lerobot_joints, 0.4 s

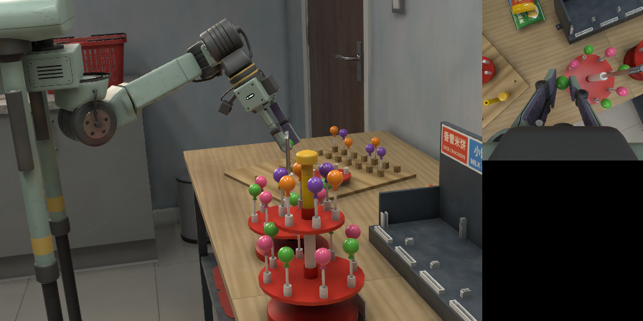R joints -28 106 69 120 94 91 108, 645 -271 207, 46 -19 -87, -39 -92 -1, 22. Torso joints 617. Base. Camera 359 -1520 544, 14 95 -28, 98 -17 -6
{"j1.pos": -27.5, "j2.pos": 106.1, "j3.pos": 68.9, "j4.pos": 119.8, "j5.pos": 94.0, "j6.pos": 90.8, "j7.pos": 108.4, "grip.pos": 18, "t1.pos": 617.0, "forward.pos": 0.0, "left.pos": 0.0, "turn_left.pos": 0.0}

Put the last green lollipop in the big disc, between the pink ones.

{"j1.pos": -25.3, "j2.pos": 104.4, "j3.pos": 71.7, "j4.pos": 121.8, "j5.pos": 96.8, "j6.pos": 89.4, "j7.pos": 106.3, "grip.pos": 14, "t1.pos": 615.6, "forward.pos": 0.0, "left.pos": -0.1, "turn_left.pos": 0.0}
